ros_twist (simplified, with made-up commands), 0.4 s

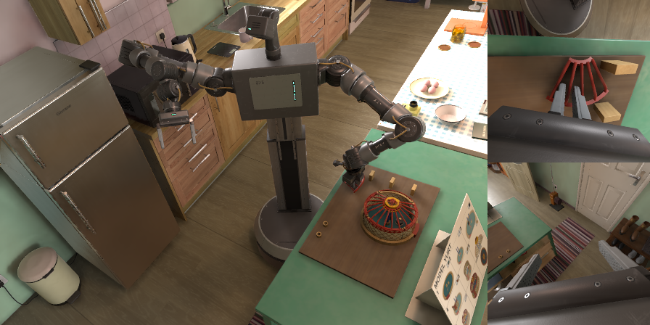R 444 -381 532, 75 16 -64, 37 -91 20, 110. L 246 318 32, -17 8 -98, -73 66 19, 14. Base. Camera 1461 110 1437, -69 -17 -70, -9 98 -15

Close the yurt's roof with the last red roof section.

right_twist: {linear: {x: 0.000, y: 0.000, z: 0.000}, angular: {x: 0.00, y: 0.00, z: 0.00}}
right_gripper: {position: 0.110}
left_twist: {linear: {x: 0.000, y: 0.000, z: 0.007}, angular: {x: 0.00, y: 0.00, z: 0.00}}
left_gripper: {position: 0.000}
cmd_vel: {linear: {x: 0.000, y: 0.000}, angular: {z: 0.000}}
